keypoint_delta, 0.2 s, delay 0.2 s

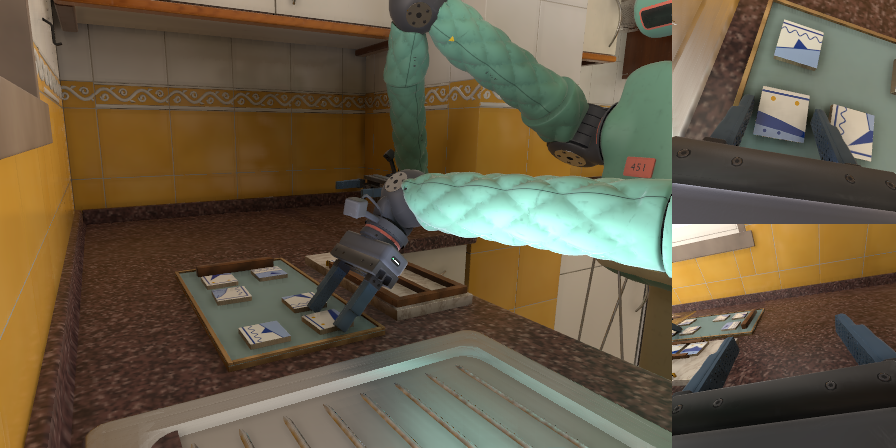R 43 149 1187, -85 1 -52, -52 -7 85, 110. L -9 254 615, -58 73 -35, -52 0 86, 66. Camera 1189, 0 20 98, 100 0 0

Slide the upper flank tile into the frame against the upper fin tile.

R500500500499501500499500500 L500497500511499481488499518
